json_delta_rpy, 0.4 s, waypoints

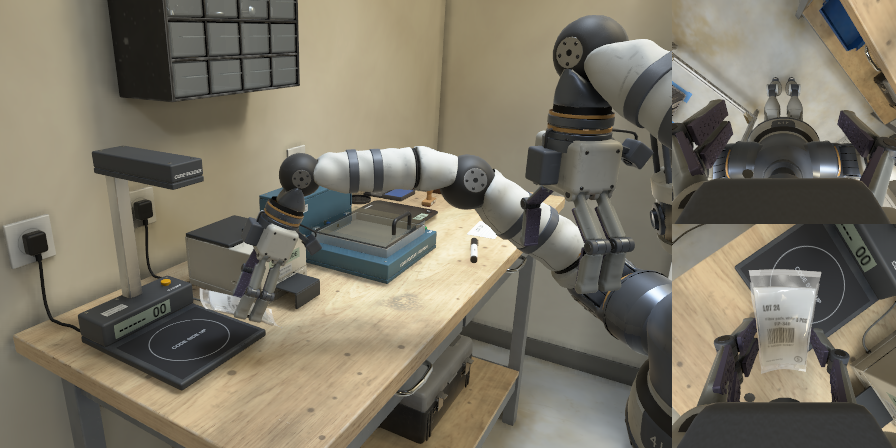R 626 -337 102, 43 0 -90, 16 -98 8, 64. L 281 -3 274, 0 0 -100, 0 -100 0, 120. Camera 642 509 523, -19 -93 -33, -98 20 0

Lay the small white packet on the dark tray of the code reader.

{"right": {"position": {"x": 28.3, "y": -8.0, "z": 6.0}, "rotation": {"roll": 5.1, "pitch": -8.6, "yaw": -16.1}, "grip": 0.53}, "left": {"position": {"x": 0.0, "y": 0.0, "z": -0.1}}}
